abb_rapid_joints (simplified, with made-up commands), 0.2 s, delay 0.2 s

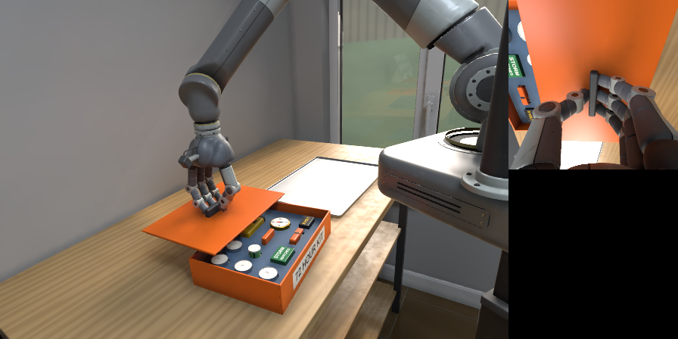R joints -29 38 24 103 -34 50 18, 431 407 129, 0 1 -100, 84 54 1, 8, tips 0 -17 176, 30 15 178, 0 15 178, -30 15 178. Torso joints 860. Base. Camera -290 608 484, 86 -37 -35, -42 -90 -9
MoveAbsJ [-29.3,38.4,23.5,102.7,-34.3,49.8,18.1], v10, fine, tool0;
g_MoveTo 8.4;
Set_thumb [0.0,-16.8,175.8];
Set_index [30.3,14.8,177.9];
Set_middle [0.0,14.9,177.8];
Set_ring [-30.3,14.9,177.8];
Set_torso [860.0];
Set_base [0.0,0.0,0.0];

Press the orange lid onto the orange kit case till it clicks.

MoveAbsJ [-27.9,28.9,25.5,120.1,-31.3,40.9,22.3], v400, fine, tool0;
g_MoveTo 0.0;
Set_thumb [0.0,3.3,166.4];
Set_index [30.3,3.9,173.9];
Set_middle [0.0,4.0,173.8];
Set_ring [-30.3,4.1,173.8];
